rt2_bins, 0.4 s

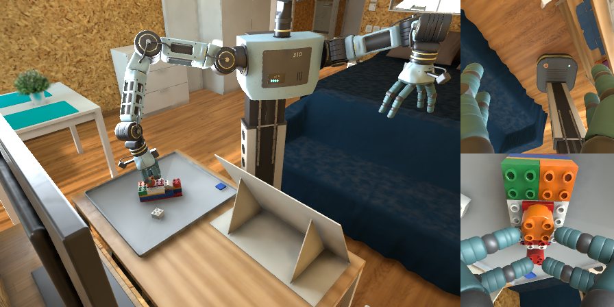R 225 -548 78, -1 26 -96, -100 -4 0, 29, tips 19 -23 108, 19 23 108, -19 12 108, -19 -12 108. L 509 213 393, 0 0 -100, 0 -100 0, 112, tips 19 66 131, 19 -66 131, -19 -66 131, -19 66 131. Base. Camera 1164 -471 733, -83 19 -52, 23 97 -2

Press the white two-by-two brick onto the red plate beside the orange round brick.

0 138 129 149 129 128 116 188 128 130 127 128 125 127 128 128 128 128 128 128 128 128 128 128 128 128 0 128 128 128 128 128 128 128 128 128 128 128 128 128 128 128
